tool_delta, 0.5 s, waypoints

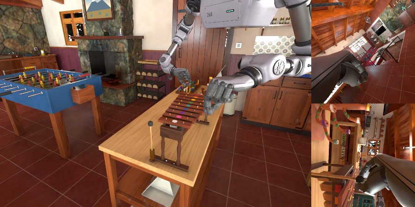R 213 308 1108, 14 50 -86, 98 -20 4, 8, tips 15 32 124, 22 64 126, 5 45 63, -12 43 56, -28 40 50. L 159 205 448, -45 87 -22, 83 50 25, 0, tips 15 -42 124, 21 -52 126, 5 -50 125, -12 -41 60, -27 -39 54. Base. Camera 574, 0 38 92, 100 1 0

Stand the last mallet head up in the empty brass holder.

R510497505500500500492t502510497i499491497m500500500r500500500l500500500 Lt501495499i500503499m500501500r500500500l500500500
